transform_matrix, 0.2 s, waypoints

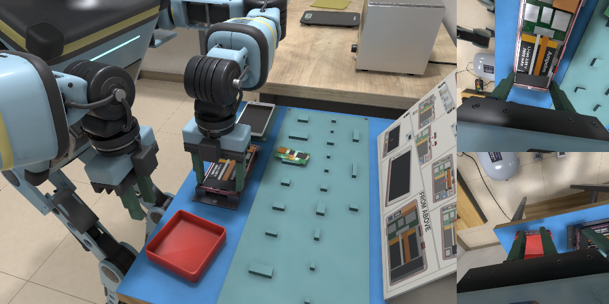R 376 -208 69, 9 2 -100, -15 99 0, 29. L 445 -68 33, 0 -1 -100, 99 14 0, 70. Base. Camera 689 -484 468, -37 70 -61, 89 45 -4
right matrix: -0.985 -0.146 0.089 0.376 -0.145 0.989 0.016 -0.208 -0.091 0.003 -0.996 0.069; gripper: 0.029
left matrix: -0.135 0.991 0.002 0.445 0.991 0.135 -0.009 -0.068 -0.009 0.001 -1.000 0.033; gripper: 0.070
base: 0.000 0.000 0.000

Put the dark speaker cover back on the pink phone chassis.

right gripper: 0.030
left matrix: -0.135 0.991 0.002 0.445 0.991 0.135 -0.008 -0.068 -0.008 0.001 -1.000 0.033; gripper: 0.078
